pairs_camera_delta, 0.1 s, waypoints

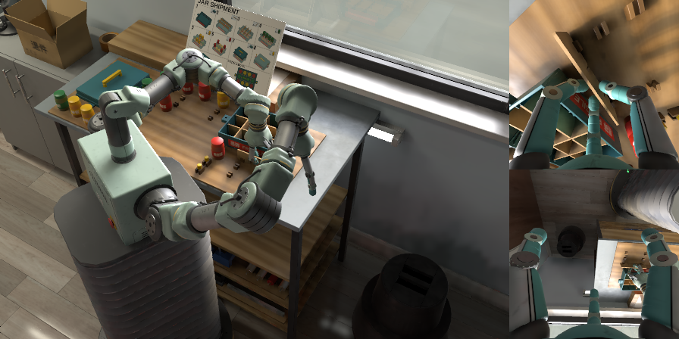R 105 5 1477, 2 69 72, -53 -60 60, 142, tips 0 -82 147, 71 41 147, -71 41 147. L 15 -41 2000, 2 70 72, -52 62 -59, 20, tips 0 17 147, 16 -9 147, -16 -9 147. Base. Camera 2340, -2 -70 -72

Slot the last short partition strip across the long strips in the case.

R: position x=+0 y=+0 z=+0 rotation rx=+0.0 ry=+0.1 rz=+0.0 | L: position x=+0 y=+0 z=+0 rotation rx=+0.0 ry=+0.0 rz=+0.6 grip=-14 thumb thumb_x=+0 thumb_y=-8 thumb_z=+0 index index_x=-6 index_y=+3 index_z=+0 middle middle_x=+6 middle_y=+4 middle_z=+0 | base forward=+0 left=-1 turn_left=+0.0
